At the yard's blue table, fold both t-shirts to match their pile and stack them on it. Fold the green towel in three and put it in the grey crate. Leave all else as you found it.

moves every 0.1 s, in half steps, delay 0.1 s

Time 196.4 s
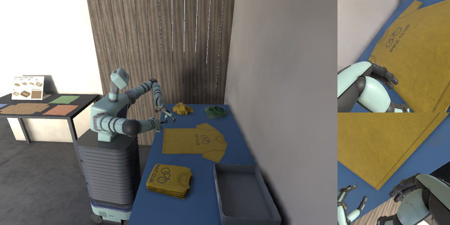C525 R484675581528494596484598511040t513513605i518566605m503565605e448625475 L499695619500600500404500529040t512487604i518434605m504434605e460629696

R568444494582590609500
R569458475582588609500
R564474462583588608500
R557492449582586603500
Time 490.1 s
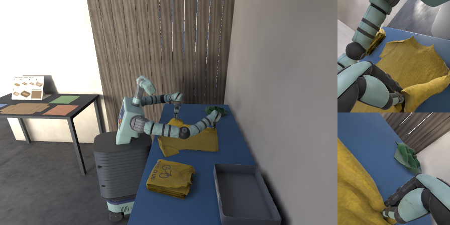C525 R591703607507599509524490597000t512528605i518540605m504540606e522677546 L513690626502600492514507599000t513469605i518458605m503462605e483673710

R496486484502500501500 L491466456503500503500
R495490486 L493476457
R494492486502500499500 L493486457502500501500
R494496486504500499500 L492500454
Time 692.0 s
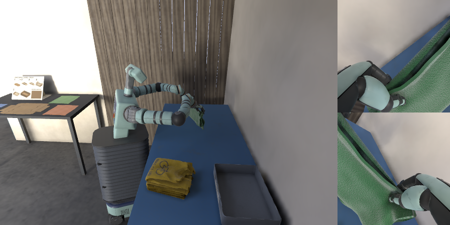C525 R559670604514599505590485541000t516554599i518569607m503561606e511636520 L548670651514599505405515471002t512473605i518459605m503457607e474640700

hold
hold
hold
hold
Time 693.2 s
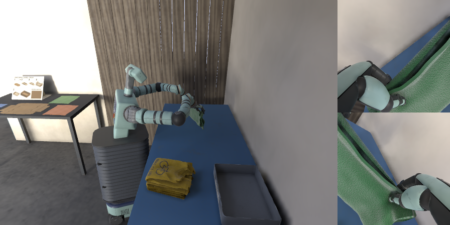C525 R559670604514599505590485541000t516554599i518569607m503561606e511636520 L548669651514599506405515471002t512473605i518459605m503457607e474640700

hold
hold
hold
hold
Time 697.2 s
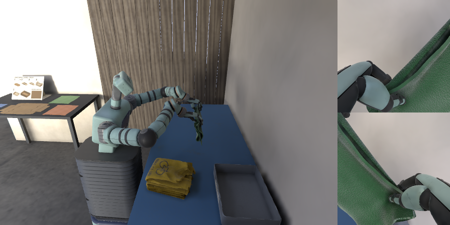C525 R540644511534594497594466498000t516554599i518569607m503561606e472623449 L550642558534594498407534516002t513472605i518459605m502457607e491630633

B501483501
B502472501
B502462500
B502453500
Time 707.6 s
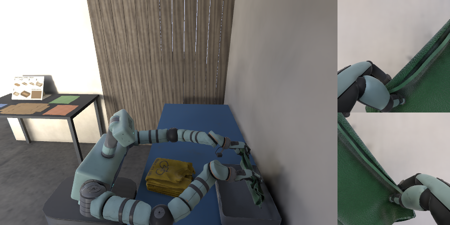C525 R592667413559580494580440499000t516554599i518569607m503561607e488661371 L601663459560580494421560515001t513471604i518458605m502457607e503661515

R519518499500500494500 L516514500500500494500
R517520498 L515518500
R513522497 L515522500499500498500
R511524499501502496500 L511524499499500496500
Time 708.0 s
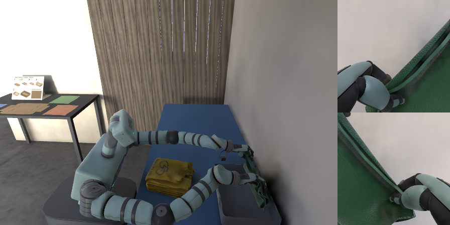C525 R597672412562578494579438500000t516555599i518569607m503561607e489664374 L606667459562578494423562515001t513471604i518458605m502457607e503663511

R509528498 L506528500
R504528499501500498500 L504528501
R500522500 L499522502499500498500
R498514499501500498500e500506506 L496514501
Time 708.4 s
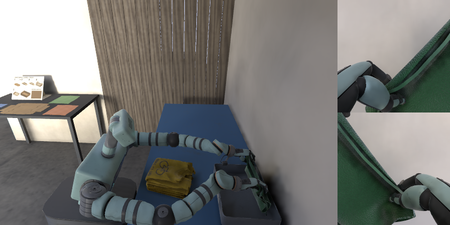C525 R599678412563577494578437499000t516555599i518569607m503561607e490667376 L608674458563577494424563514001t513471604i518458605m502457607e503666509

R496506501 L496506501
hold
hold
R496496499
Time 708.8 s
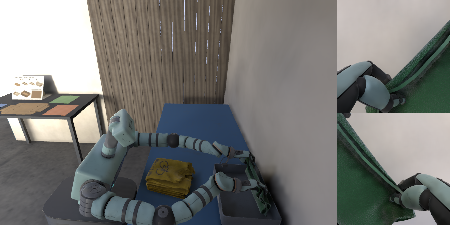C525 R599680412563577494577437499000t516555599i518569607m503561607e490668376 L609676458564577494425564514001t513471604i518458605m502457607e503667509

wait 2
L493496502e501494496
R494494498 L491496502
hold
R496496499
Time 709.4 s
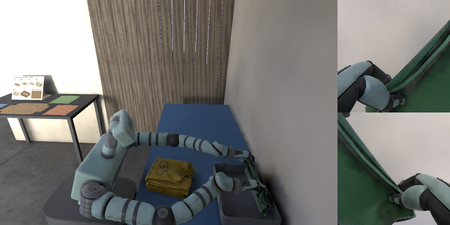C525 R599680412563577494577437499000t516555599i518569607m503561607e490668375 L608676458564577494425564514001t513471604i518458605m502457607e503667510

hold
hold
hold
hold
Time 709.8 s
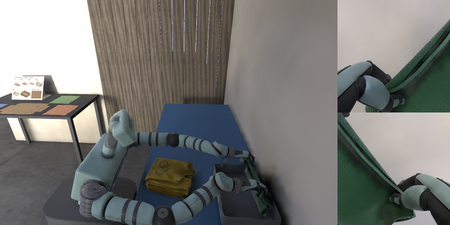C525 R599680412563577494577437499000t516555599i518569607m503561607e490668375 L608676458564577494424564514001t513471604i518458605m502457607e503667510

hold
hold
hold
R492502500 L493500502501500502500
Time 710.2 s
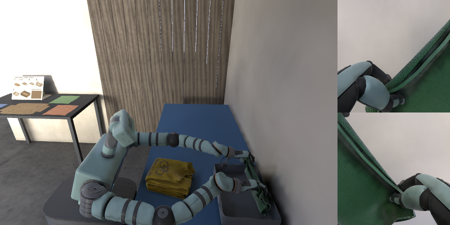C525 R599680412563577494577437499000t516555599i518569607m503561607e490668375 L608676458564577494424564514001t513471604i518458605m502457607e503667510

R489506501499500504500 L489506503501500504500
R485510500500500506500 L485512502500500506500
R481512501502500509500 L482516504500500508500
R479514501501500511500 L481516503502500509500
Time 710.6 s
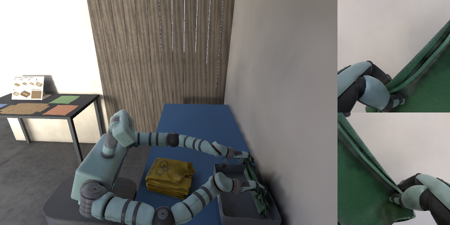C525 R598681412562578494579438500000t516555599i518569607m503561607e489669374 L607677458562578494423562514001t513471604i518458605m502457607e503667511

R479512501501500511500 L479514502501502511500
R477510502501502511500 L477512502501502511500
R475508501501502511500 L476510504501500511500
R477510502503500511500 L476512504501500511500
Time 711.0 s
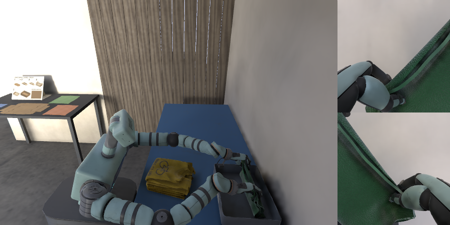C525 R593686413555584494584445499000t516554599i518569607m503561607e489669372 L603682459555583495418555516001t513472604i518458605m502457607e503669514

R477510502503500511500 L477514502501500511500
R477510500501500511500 L479514502501500513500
R479510501501500511500t502521484 L479512502501500513500
R479512502501500513500 L479512502499500510500
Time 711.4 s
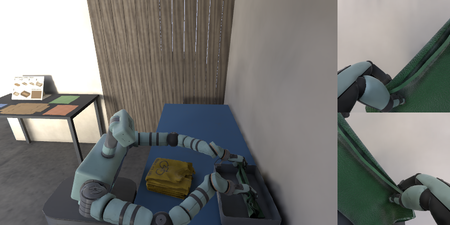C525 R589689413548588495588452498000t516554599i518569607m503561607e488670370 L598686459548588496414548516001t513472605i518458605m502457606e503670516

R479512502501500513500 L480514505499500510500
R479512501501500511500 L481516503501500513500
R481514501501500511500e500498500 L481516501501500513500
R482514499501502511500 L481516501501500511500
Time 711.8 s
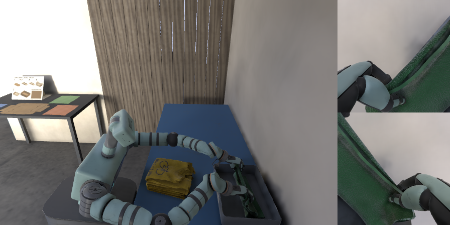C525 R584692414540592496592460498000t516554599i518569607m503561607e487670368 L594690460540592496410540516001t513472605i518458605m502457606e503671517

R482514499501502511500 L482516504501500511500
R483514502501500511500 L482518504501500511500
R483516502501500511500 L485518502501500511500
R485516502501500511500 L485518502501500511500
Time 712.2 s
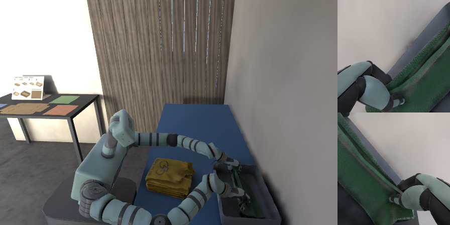C525 R581696414533594497594467498000t516554599i518569607m503561606e487670368 L591694460533594497407533516001t513472605i518458605m502457606e503673518

R485518500501500511500 L485518502501500511500
R487518501501502511500 L487520503500500508500
R487516501502502509500 L487520501500500508500
R487518501500500506500 L489520501500500508500e500502494
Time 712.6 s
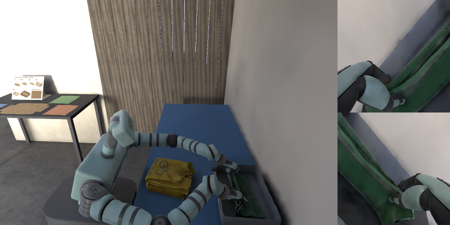C525 R578701414524597497597476497000t516554599i518568607m503561606e487671368 L588700460525597498405525516001t513472605i518458605m502457606e502674518

R490518499500500506500 L489520501500500506500
R492514500500500506500 L491514502500500506500
R494510500501500504500 L493510502
L495506503
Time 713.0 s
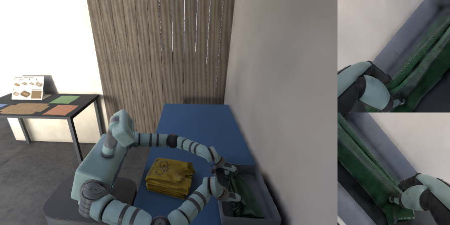C525 R576706414520598498598480497000t516554599i518568607m503561606e487673368 L586704460520598498403520516001t513472605i518459605m502457606e502675518

R498502499
hold
hold
hold
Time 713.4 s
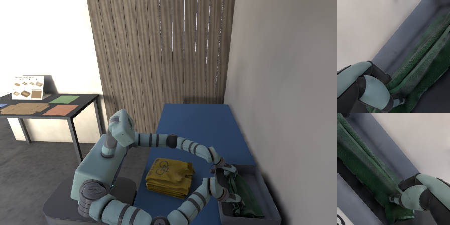C525 R576706414519598498598481497000t516554599i518569607m503561606e487673368 L586705460520598498403520516001t513472605i518458605m502457606e502675518

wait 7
Rt502521484 Lt505462480i497525485
Rt500509494i499491499m500490496 Lt503472488i498515493m502506496
Rt497477507i500504501m500507500 Lt500502501i500486503m500481502
Rt497448507i500515499m500522499 Lt500527501i500464501m500461500
Rt497441504i500517498m501524499 L499500502t499536499i500458499m500463500
Rt498448497i500516497m501524498 Lt500540496i498461495m501469497
Rt499469494i500510497m500512498 Lt500522496i498472492m501478494
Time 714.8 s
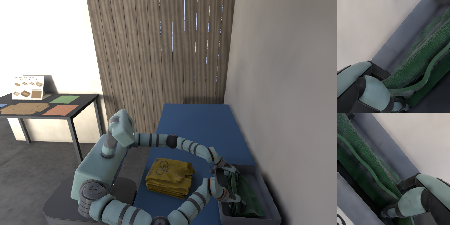C525 R576707414519598498598481497050t514516608i518580607m503577606e487673368 L586705461519598498403520516047t513489607i518431608m503427608e502675518

R498498501t500479494i500504499m500503500 Lt500506499i499491497m501492498
Rt500489496i500499500m500498500 Li501503501m500499500
Rm500498501 Lt500497501i501507503m500505502
R498496499t500519505i499489503m500494501 Li501506502
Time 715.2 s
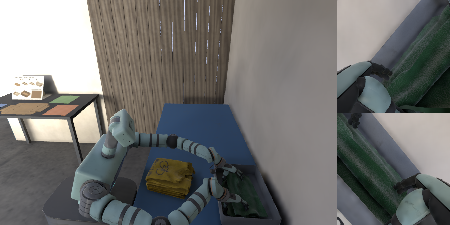C525 R576707414519598498598481497081t513484601i518588605m504587605e487673368 L586705461519598498403520516080t513509604i517408603m504410604e502675518

R500496500t500537506i499479503m500489500 L498496501i500503501
R500494500t501542505i499477503m500487500 L498494499
R500494500t501529501i500483500 L498494499
R502494501t501508499i500496499m500496500
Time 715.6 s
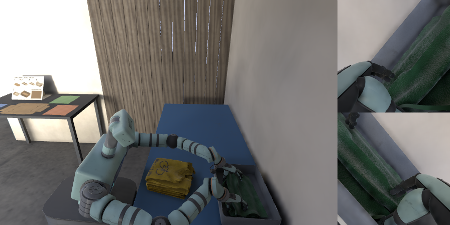C525 R576706414519598498598481497049t513512607i517570608m504577606e487673368 L586705461520598498403520516080t513507604i518414605m504414605e502675518

Rt500496499m500498500 L498494501
R500494500t500512495i500482496m500475498 L498492501
R502494501t500511496i500483497m500477499
R502494501t500509497i500487497 L498494499
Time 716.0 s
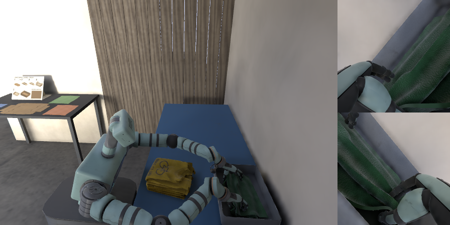C525 R577706414519598498598481497032t513521606i517562607m504569606e487673369 L587704461520598498403520516080t513507604i518414605m504414605e502675518

R500492500t500500499i500497499m500494499 L498492499
R501492498t499499500i500499499 L498492501
R502490499t499499500m500499500 L498492501
R502488501i501500500 L498490501
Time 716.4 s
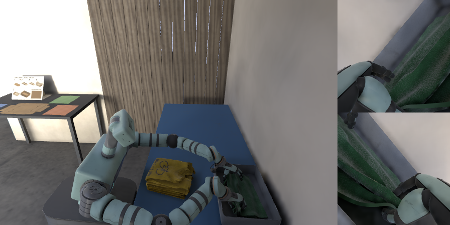C525 R578705414519598498598481497013t513527604i517552605m504552605e487672369 L587704461519598498403520516080t513507604i518414605m504414605e502674518

R502488501t500499500 L496488499
R504490499 L498488499
R504488499 L498488499
R502488501 L498486501
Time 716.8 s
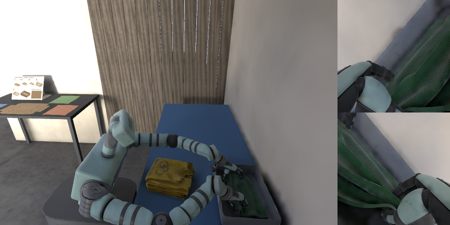C525 R580703414519598498598481497015t513525604i518553605m503552605e488671371 L587702460519598498403520516080t513507604i518414605m504414605e503673517

R502488501 L498488501
R502490501 L498492501
L496494501
hold
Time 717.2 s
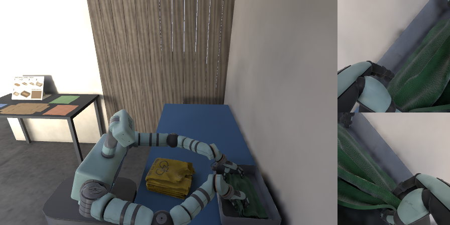C525 R581701414519598498598481497015t513524604i518553605m504552605e488670372 L587700461520598498403520516080t513507604i518414605m504414605e503673517

R496496499
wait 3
Rt499500500
L498498499
hold
hold
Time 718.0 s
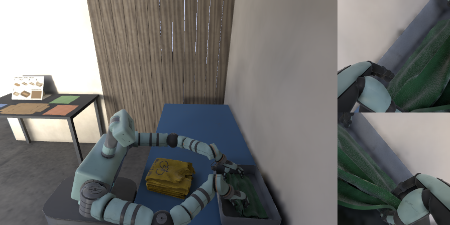C525 R581701414519598498598481497016t513524604i518553605m504552605e488670372 L587700460519598498403520516080t513507604i518414605m504414605e503673517

L496496501t500501500i500499500m500499500
R496496501t499495502i500506502m500506501 L493496502t500502499i500498499m500498500
Rt499481502i500520503m500520502 L491496502
R494496500t500471500i500532500m500531501 L489496501t500501500
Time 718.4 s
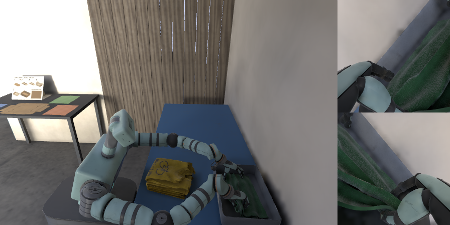C525 R581701414519598498598481497021t513521605i518556606m503555606e488670372 L587700461520598498403520516080t513509604i518413605m504413605e503673517

Rt500472498 L489494501
R494494500i499517496m500519497 L489494501
L490496499
R494496500i500504499m500505499 L490496499
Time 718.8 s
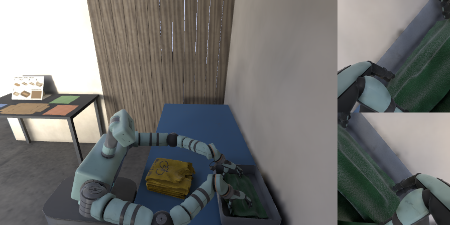C525 R580701414519598498598481497080t512492604i518585605m503585606e488670371 L585700461520598498403520516080t513509604i518416606m504412605e502673519

R494496500 L489496501
R494496500m500501500 L489496501
L491496502
hold
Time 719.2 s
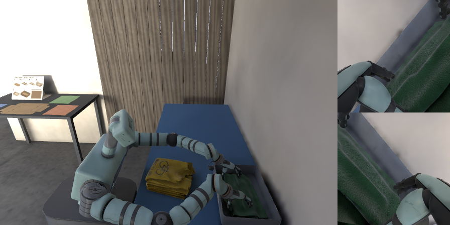C525 R580701414519598498598481497081t512491604i518588605m503588605e488670371 L584700461520598498403520516080t513509604i518416606m504412605e502673520

L496496501
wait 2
R494496500
R489496501 L496496499
R487494501 L496494499
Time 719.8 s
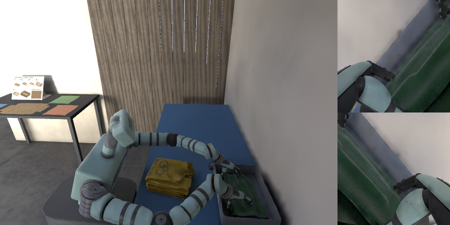C525 R579701414519598498598481497081t512491604i518588605m503588605e488670370 L583700461519598498403520516080t513509604i518416606m504412605e502673521

R487494501 L496492501
R487494501 L496490501
R489492501 L498488501
R491488502 L498484501
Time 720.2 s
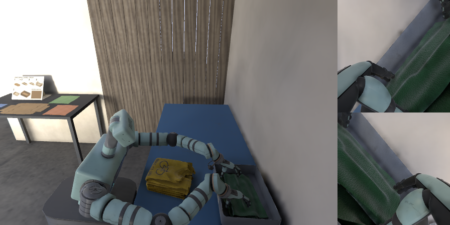C525 R577700414519598498598481497081t512491604i518588605m503588605e487670369 L583699461519598498403520516080t513509604i518416606m504412605e502673521

R492482500 L496480501
R492476500 L496476501
R494470500 L496474499
R494466500 L494472500
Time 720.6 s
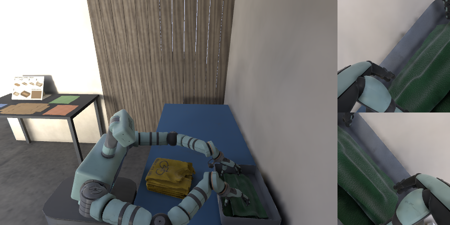C525 R576697414519598498598481497081t512491604i518588605m503588605e487669368 L583695461520598498403520516080t513509604i518416606m504412605e502671521

R494464500499500502500 L494468500501500502500
R496460501500500506500e505474514 L494464500500500506500
R495456503502500509500 L492460500500500508500
R495452503502500509500 L491454502502500509500
